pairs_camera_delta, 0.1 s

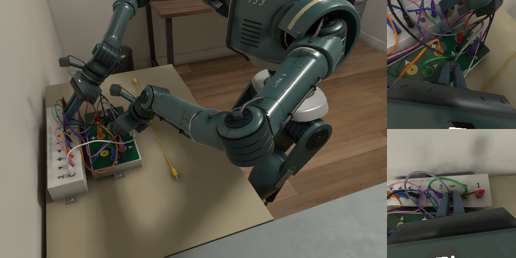R -374 -47 936, -59 79 18, -52 -54 67, 10. L -218 -4 918, -60 33 72, 49 -56 67, 10. Base. Camera 634, -1 -77 -64

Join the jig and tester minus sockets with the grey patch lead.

R: position x=+0 y=-2 z=-2 rotation rx=-0.3 ry=-0.2 rz=+0.3 grip=-10 | L: position x=+0 y=-1 z=-2 rotation rx=-0.1 ry=-0.1 rz=+0.1 grip=-10 | base forward=+0 left=+0 turn_left=+0.0
